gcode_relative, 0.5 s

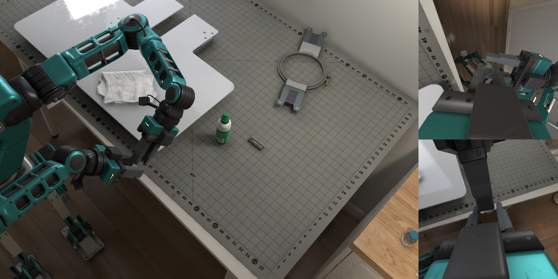R 366 275 160, 24 68 -69, 97 -16 17, 37. L 366 297 178, 2 -71 -70, -23 -69 69, 23. Camera 869 -33 1214, -34 42 -84, 70 71 7

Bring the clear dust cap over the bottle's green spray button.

T1 G91 G1 X0.3 Y-0.2 Z-0.4 A0.3 B0.3 C0.0 S0.1
T2 G91 G1 X0.0 Y0.0 Z0.0 A0.0 B0.0 C0.0 S19.0
